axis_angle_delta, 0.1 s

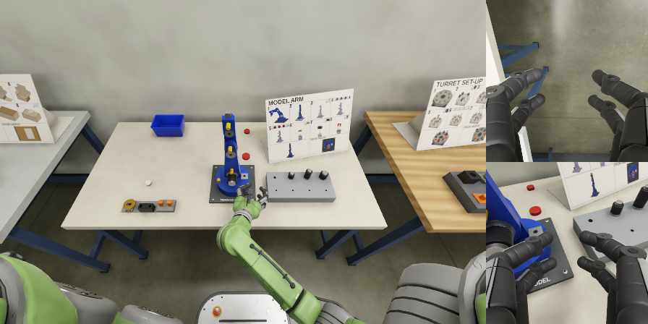R 499 -46 109, 85 -28 -44, -33 -94 -2, 30, tips 19 -23 146, 18 23 145, -18 21 145, -18 -21 145. L 185 603 202, 0 -1 -100, -100 0 0, 58, tips 18 37 146, 18 -37 147, -18 -37 147, -18 37 147. Base. Head 0 52. Camera 106 1 798, 61 0 -79, -1 -100 0

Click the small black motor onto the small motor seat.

right position: 1.5 -3.2 1.3; rotation: 0.35 0.87 -0.36 16.1; gripper: 3.6; thumb: 0.0 -0.2 0.1; index: 0.0 0.4 0.1; middle: 0.0 0.5 0.1; ring: 0.0 -0.4 0.1
left position: 0.0 0.0 0.0; rotation: 0.99 -0.11 0.03 0.1; gripper: 5.8; thumb: 0.0 0.0 0.0; index: 0.0 0.0 0.0; middle: 0.0 0.0 0.0; ring: 0.0 0.0 0.0
base: 0.0 0.0 0.0
